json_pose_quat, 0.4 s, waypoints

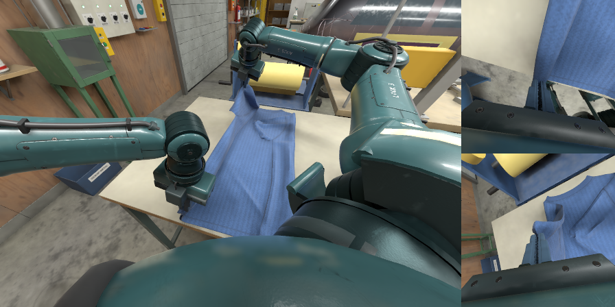R 573 -495 1003, 45 -32 -84, -84 -47 -27, 4. L 300 -71 895, 10 18 -98, -81 -55 -18, 4. Base. Head -38 45. Camera 94 -50 1246, 56 -43 -71, -61 -79 0
{"right": {"position": [0.573, -0.495, 1.003], "rotation": [0.015, 0.807, -0.516, 0.286], "gripper": 0.004}, "left": {"position": [0.300, -0.071, 0.895], "rotation": [0.103, -0.881, 0.461, -0.002], "gripper": 0.004}, "base": [0.000, 0.000, 0.000], "head": [-0.662, 0.784]}

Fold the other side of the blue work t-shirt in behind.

{"right": {"position": [0.630, -0.456, 0.996], "rotation": [0.047, 0.848, -0.446, 0.283], "gripper": 0.005}, "left": {"position": [0.318, -0.058, 0.892], "rotation": [0.081, -0.884, 0.460, 0.015], "gripper": 0.005}}
